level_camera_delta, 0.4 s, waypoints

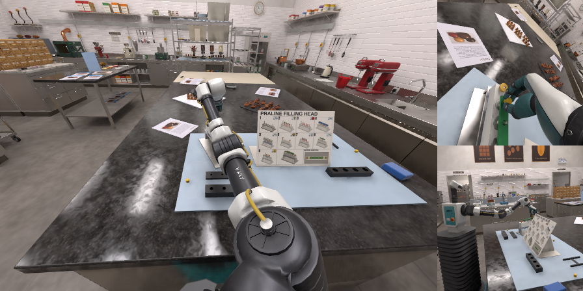R -25 362 774, 0 100 1, -6 -1 100, 6, tips 16 36 124, 24 56 125, 5 59 126, -10 43 56, -22 42 51. Base. Head -58 34. Camera 563, 2 58 81, 100 -3 0

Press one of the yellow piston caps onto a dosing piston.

R500503500500500500494t500519493i498492497m500487493r500500500l500500500 B500500500
